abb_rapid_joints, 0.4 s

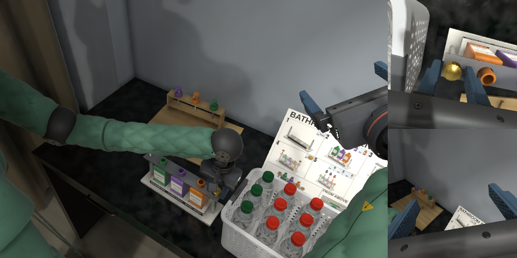R joints 1 36 40 126 -84 78 -55, 581 -511 630, 71 67 -21, 68 -59 43, 110. L joints 29 -10 -61 82 22 -103 73, 569 -328 141, -1 0 -100, -14 99 0, 38. Torso joints 910. Base. Camera 129 -574 896, 55 44 -71, 66 -75 5
T_ROB_R: MoveAbsJ [1.3,35.6,39.8,126.4,-84.1,77.8,-55.1], vmax, fine, tool0;
T_ROB_R: g_MoveTo 110.0;
T_ROB_L: MoveAbsJ [29.2,-9.7,-61.3,81.5,22.0,-103.3,73.1], vmax, fine, tool0;
T_ROB_L: g_MoveTo 37.5;
Set_torso [909.9];
Set_base [0.0,0.0,0.0];

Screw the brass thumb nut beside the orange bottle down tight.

T_ROB_R: MoveAbsJ [1.3,35.6,39.8,126.4,-84.2,77.8,-55.1], vmax, fine, tool0;
T_ROB_L: MoveAbsJ [29.3,-9.6,-61.5,81.6,22.0,-103.1,105.6], vmax, fine, tool0;
T_ROB_L: g_MoveTo 3.9;
Set_base [0.0,-0.1,0.0];
